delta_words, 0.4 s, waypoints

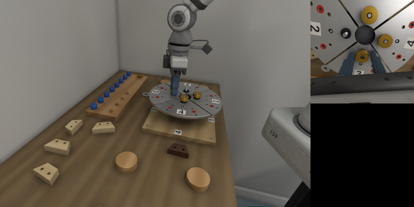R 80 271 566, 0 100 0, 0 0 -100, 35. Base. Camera 388, 3 51 86, 100 -6 0

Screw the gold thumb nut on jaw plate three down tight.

R right 0 ccw 54 B500500500
